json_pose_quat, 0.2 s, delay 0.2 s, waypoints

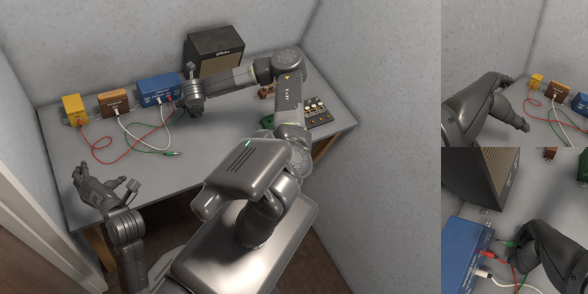R 469 -397 850, 59 18 -79, -44 -75 -50, 2, tips 18 34 107, 18 57 108, 6 45 63, -10 43 56, -22 42 50. L 423 14 976, 48 -63 -60, -87 -44 -23, 96, tips 15 12 123, 21 -106 124, 4 -106 125, -13 -107 122, -28 -104 102. Base. Camera 13 231 1854, 20 -50 -85, -79 -59 16
{"right": {"position": [0.469, -0.397, 0.850], "rotation": [0.190, -0.897, 0.300, -0.265], "gripper": 0.002, "thumb": [0.018, 0.034, 0.107], "index": [0.018, 0.057, 0.108], "middle": [0.006, 0.045, 0.063], "ring": [-0.010, 0.043, 0.056], "little": [-0.022, 0.042, 0.050]}, "left": {"position": [0.423, 0.014, 0.976], "rotation": [0.136, 0.736, -0.510, 0.423], "gripper": 0.096, "thumb": [0.015, 0.012, 0.123], "index": [0.021, -0.106, 0.124], "middle": [0.004, -0.106, 0.125], "ring": [-0.013, -0.107, 0.122], "little": [-0.028, -0.104, 0.102]}, "base": [0.000, 0.000, 0.000]}

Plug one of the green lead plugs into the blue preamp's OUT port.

{"right": {"position": [0.472, -0.398, 0.850], "rotation": [0.190, -0.896, 0.301, -0.266], "gripper": 0.000, "thumb": [0.019, 0.041, 0.103], "index": [0.020, 0.048, 0.104]}, "left": {"position": [0.424, 0.014, 0.976], "rotation": [0.137, 0.737, -0.509, 0.422]}}
